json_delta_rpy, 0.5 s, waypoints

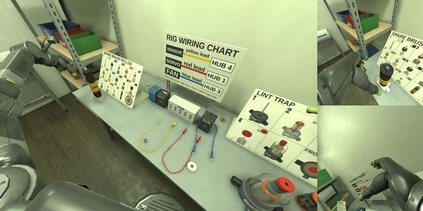R 411 -297 438, 46 89 0, 82 -42 39, 96, tips 15 -12 123, 21 106 124, 4 106 125, -13 107 122, -28 104 102. L 540 699 263, 35 -33 -88, -68 -73 0, 72, tips 15 12 123, 15 -106 124, 7 -44 74, -10 -40 66, -21 -39 60. Base. Head 17 46. Camera 68 26 631, 67 21 -72, 30 -95 0

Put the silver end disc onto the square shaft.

{"right": {"position": {"x": 0.1, "y": 0.0, "z": -0.1}, "thumb": {"thumb_x": -0.1, "thumb_y": 0.0, "thumb_z": 0.0}}, "left": {"position": {"x": -12.8, "y": -36.7, "z": 1.9}, "rotation": {"roll": -0.6, "pitch": 5.7, "yaw": -2.8}, "grip": 0.61, "thumb": {"thumb_x": 0.0, "thumb_y": -10.0, "thumb_z": 1.5}, "index": {"index_x": 0.1, "index_y": 9.3, "index_z": 1.7}, "middle": {"middle_x": 0.0, "middle_y": 0.0, "middle_z": 0.1}, "ring": {"ring_x": 0.0, "ring_y": 0.0, "ring_z": -0.2}, "little": {"little_x": 0.1, "little_y": -0.2, "little_z": -0.2}}, "base": {"forward": 0.0, "left": -0.2, "turn_left": 0.0}}
